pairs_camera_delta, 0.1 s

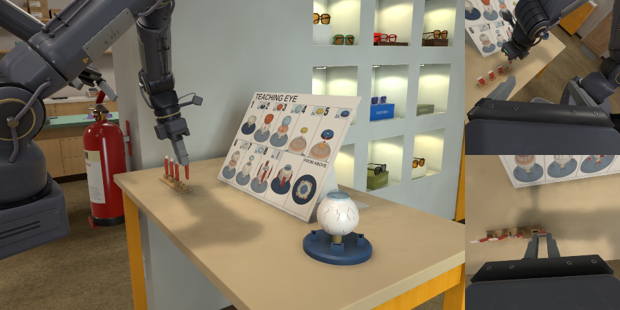R -136 14 1002, 24 92 32, 47 18 -87, 16. L -360 -170 965, 66 64 -38, -42 -11 -90, 110. Base. Camera 1103, -3 -98 -22

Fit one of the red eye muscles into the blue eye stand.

R: position x=+32 y=+1 z=-40 rotation rx=+0.1 ry=+4.6 rz=+1.1 grip=-7 | L: position x=+1 y=+0 z=-1 | base forward=+0 left=+0 turn_left=+0.0
